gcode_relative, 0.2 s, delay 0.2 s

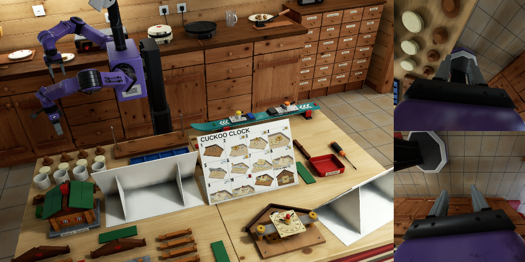R 429 -88 308, 0 0 -100, 99 15 0, 52. L 458 259 139, -1 0 -100, 27 -96 0, 40. Base. Camera 105 1856 1078, -20 -80 -57, -96 28 -6

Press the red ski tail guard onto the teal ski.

M100 (base) 5.6 0.1 2.6
